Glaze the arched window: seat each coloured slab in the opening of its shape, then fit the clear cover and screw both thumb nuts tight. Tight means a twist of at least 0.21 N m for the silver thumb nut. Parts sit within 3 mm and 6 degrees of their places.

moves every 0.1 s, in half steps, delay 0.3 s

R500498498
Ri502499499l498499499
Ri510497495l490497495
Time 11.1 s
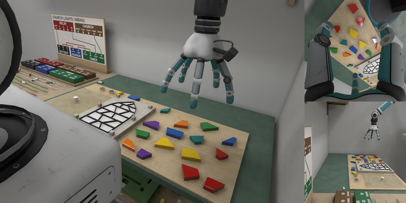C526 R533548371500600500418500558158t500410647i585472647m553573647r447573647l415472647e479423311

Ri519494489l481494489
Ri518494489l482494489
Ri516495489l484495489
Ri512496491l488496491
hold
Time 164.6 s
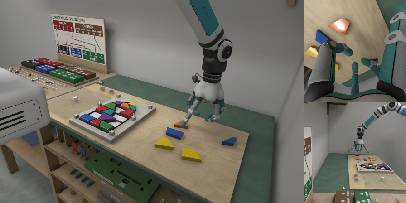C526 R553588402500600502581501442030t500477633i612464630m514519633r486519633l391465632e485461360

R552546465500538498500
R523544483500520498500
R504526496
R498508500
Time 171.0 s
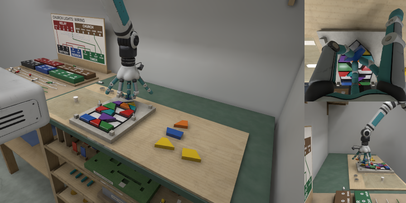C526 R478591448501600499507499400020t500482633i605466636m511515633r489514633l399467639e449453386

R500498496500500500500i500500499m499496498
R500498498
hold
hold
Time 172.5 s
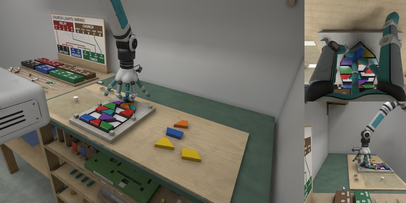C526 R476594449500600500506500400020t500482633i601467639m511515634r490514633l399467639e449455387

R500510498500498500500
R500508498
hold
R500500498
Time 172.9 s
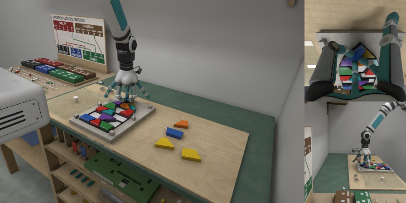C526 R476596449501600499506499400020t500482633i601467639m511515634r490514633l399467639e449457388

Rr501498499
hold
hold
Rt500502499i502499498m499498499r501499500
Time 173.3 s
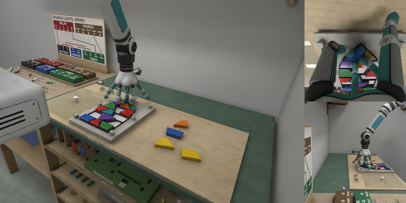C526 R476598449500600499506499400020t500482633i601467639m511515634r490514633l399467639e449457389

Rt500499500i501500500m499500500r500500499
R502496496m500501500r500501500
R502494496m501501500r499501500
R500490498t500498500i504499497m502502500r498503500l497499498
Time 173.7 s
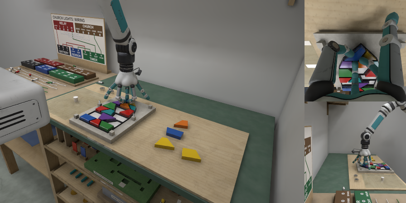C526 R476598449500600499507499400020t500482633i601467639m511515634r490514633l399467639e449458389

R500488498t500495500i507497494m503504500r497505500l492498495
R500488496i508497493m502503499l491497493
R500486496t500497499i507497494l493498494
R500488498i505498495l496499496
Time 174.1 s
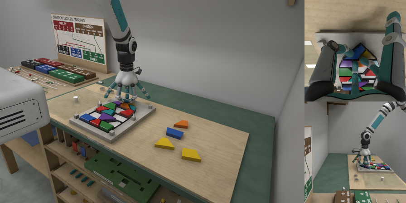C526 R476597449501600499507499400024t500480633i603467638m512516634r488516633l398467638e449457389

R500492498i503499497
Ri501500499l495498495
Ri504499496
Ri504499496
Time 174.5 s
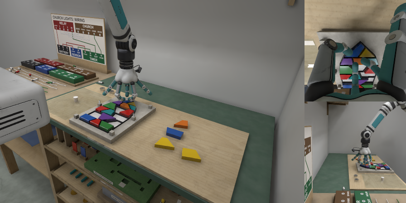C526 R476595449500600499506499400031t500476632i611464631m513518633r487519633l392465634e448455388

Rl498499498
R502496496t500499501i503499498m501502500r499501500
R502490496t500495501m503505500r497504500
R504482496t500494500m504505500r496505499
R517472489500494500500
R537466476500486500500
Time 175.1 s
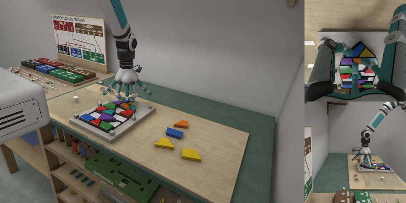C526 R476594449500600499507499400032t500476633i611464631m514519633r486520633l392465634e448455388

R568474458500474500500
R593490445500466500500
R607498438500460502500l496499496
R609498436500458500500
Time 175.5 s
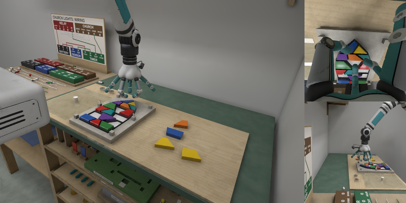C526 R482589446501600499514499401043t500470632i612464629m517524633r483524632l392465634e449452384

R609498436500460500500
R609498436500460500500
R609500434500458500500
R607504436500458500500
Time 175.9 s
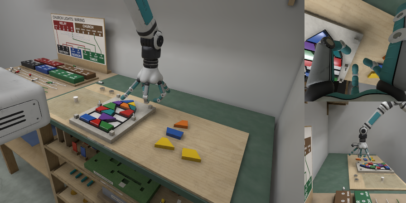C526 R504588433500600500542499409044t500470632i612463629m517524633r482524632l392465634e460452378

R599520443500462500500
R584538450500468498500
R554546467500480498500
R525542483500490498500
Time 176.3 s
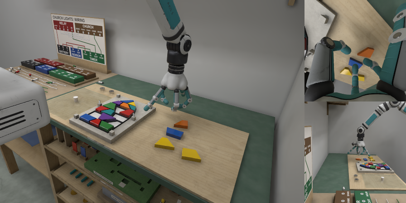C526 R528589420499600500568500426044t500470632i612463629m518524633r482524632l392465634e472455371

R506526494
R500510498
R498500500
hold
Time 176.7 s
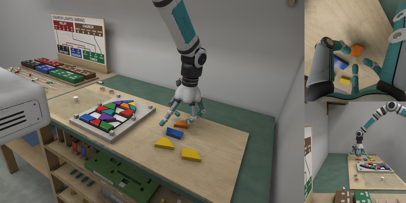C526 R538599414500600499577500436044t500470632i612463629m518524633r482524632l392465634e480464369

hold
hold
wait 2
R498498500
hold
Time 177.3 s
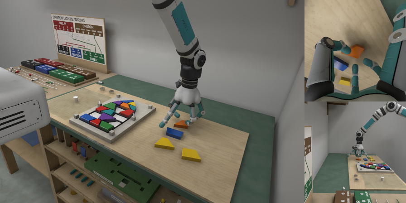C526 R538599415500600500577500436044t500470632i612463629m518524633r482524632l392465634e481465369

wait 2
R498506498
R496512500500498502500
R496518500
R498520500
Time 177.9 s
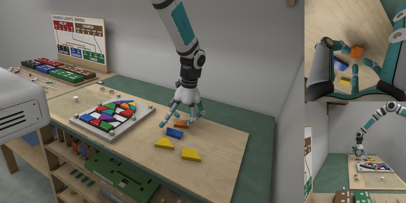C526 R538599415500600499577500436044t500470632i612463629m518524633r482524632l392465634e481465369

R500516498
R500508498
hold
hold
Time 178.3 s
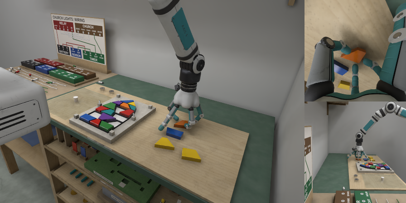C526 R537604415499600499577500437044t500470632i612463629m518524633r482524632l392465634e482468370

hold
Rt500504500m498497500r502498500l495498495
Rt500508500m496494500r504495500
Rt500510500m494492500r506492500
Rt500504500m497496499r504494500
Rt500500499m499499499r500499499
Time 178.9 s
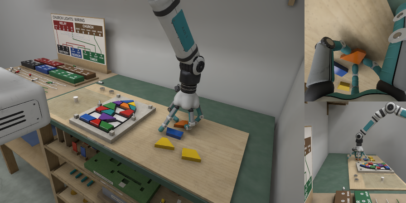C526 R538604415499600499577500437043t500471632i612463629m517523633r483524632l392465634e482469371

Rt500502497i497501503m498498497r502498497l498500498
Rt500503497i494502505l501501501
Rt500504498i494502505m498497498r502498498l503501502
Ri494502505l503501502
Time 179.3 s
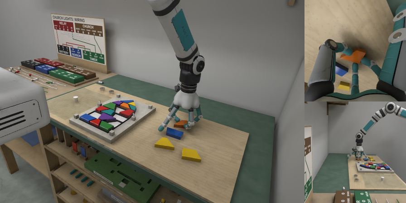C526 R538604415499600500577500437033t500476634i612463629m515519633r485520634l391464633e482469371

Ri494502505r502497498
Ri494502504l499500499
Rt500502499i494502504m498498500r502498499
Rl495498496
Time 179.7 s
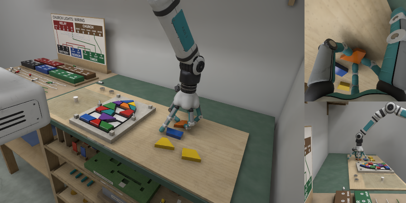C526 R538604415499600499577500437033t500476632i606465634m515519633r485521633l397467638e482469371

R498494498i499500501m498498499
R498488498r502498498
R490468497
R472438495502504500500t500502499i501500499l496499496
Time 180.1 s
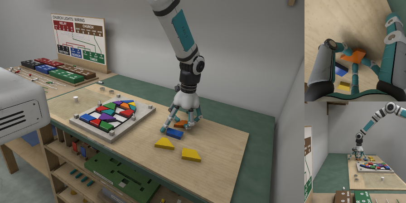C526 R538604415499600499577500437033t500476633i600468639m515519633r485520633l400468640e482469371

R441428491502510500500
R407444485500516500500t500503499
R385468482498520500500l496499497
R377486482498520500500t500503498i499500501
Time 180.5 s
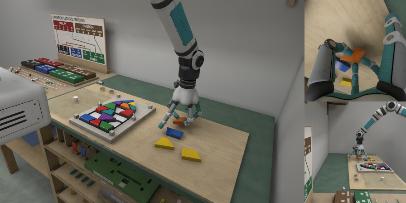C526 R535598415499600500577501436032t500476633i600467639m514519633r486520632l398467639e479462369

R377496482500520500500i498501502l497499498
R377498482500522502500i497501502
R377498480500522502500t500503498i496501502m497497498l499500499
R377498480500520502500
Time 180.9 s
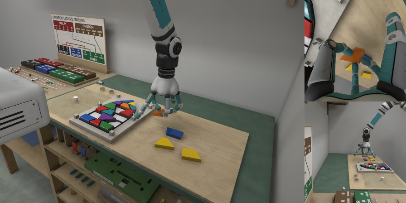C526 R516590412500600500569500427032t500477633i601467639m514519633r486520632l398467639e467447367

R385502482500518502500
R397510483500518502500r502498499l503501502
R423518486500514502500m498498498
R457522490m498497498l504501502
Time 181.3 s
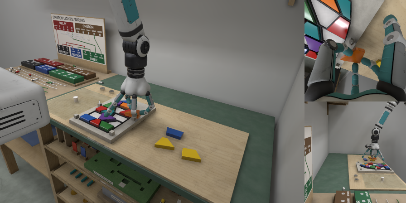C526 R486590408500600500555500416032t500477633i596469641m514519633r486520632l397467637e455438367

R484520495500502500500
R498510498t500502499i502499499m498498499r501499499l502500501
Ri503499498
Ri504499498l499500499
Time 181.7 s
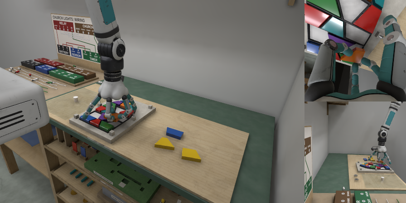C526 R469593405500600500546500411032t500477633i596469641m515519633r486520632l400468639e448437370

Rm498498498
hold
hold
hold
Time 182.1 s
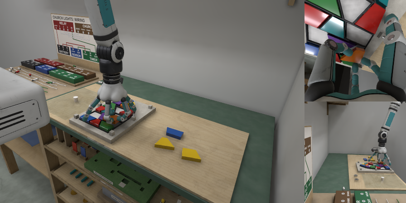C526 R468595405500600500546500411032t500477633i598468640m515519633r486520632l401468640e448438371

hold
R502500496
hold
hold
hold
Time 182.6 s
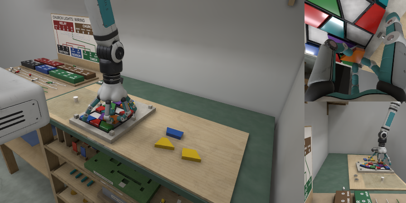C526 R468595405500600500546500411032t500477633i600467639m515519633r486520632l400468639e448438371

R500498498502514498500
R500500498502524496500
R500504498502520496500
R500506496500512496500t500503498
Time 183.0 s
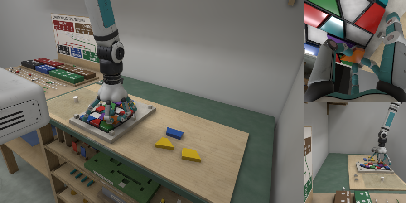C526 R469595405500600500545500411032t500477633i600467639m515519633r486520632l400468639e449438371

R502504496t500502498
R500502498
Rl499499500
Rt500502499
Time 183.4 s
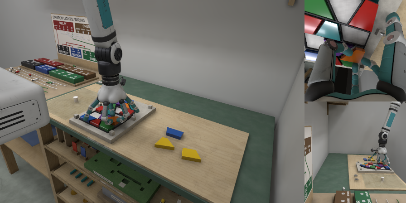C526 R469596405503600500533499406032t500477633i600467639m515519633r486520632l400468639e448439372

hold
hold
Rt500501499m499499499
R502496498t500500499m500500501r500500501
Rt500499500m500501500r500501500
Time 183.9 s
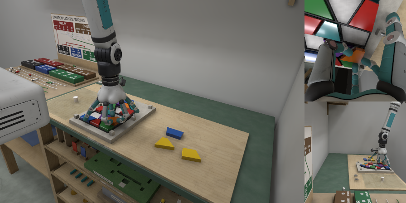C526 R469596405503600500533499406032t500477632i600467639m514519633r485520632l399467639e448439372

R500494498m501501500r499501500
R500492496t500496501i505499497m502503500r498503500l496499497
R500490496t500495501i508497494m503504500l492498494
R500488496t500496500i509497493m502503499l491497493
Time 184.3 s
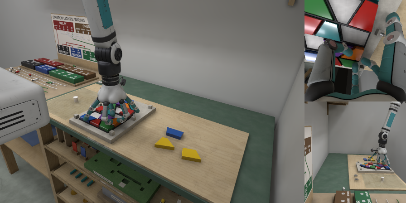C526 R469596405503600500533499406033t500476632i600467639m515520633r486520633l399467639e448439372

R500486498i504498496r499501500l493498494
R500488498i504499497l495498496
R502492498i504499496
hold
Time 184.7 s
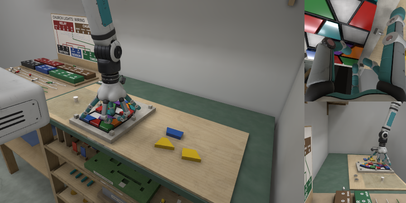C526 R469594405503600500533499406041t500472633i608465634m517523633r484523633l391465633e447437371

Rl499500499
hold
hold
R500494498t500498500m501501500r499501500
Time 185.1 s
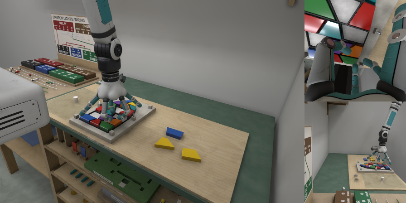C526 R469593405503600500533499406042t500471632i612464630m517523632r483523633l388463630e447436370

R504486496502502500500
R520478495502508500500r499501500
R544476492500518502500
R579482488500532502500
R607492484500542502500
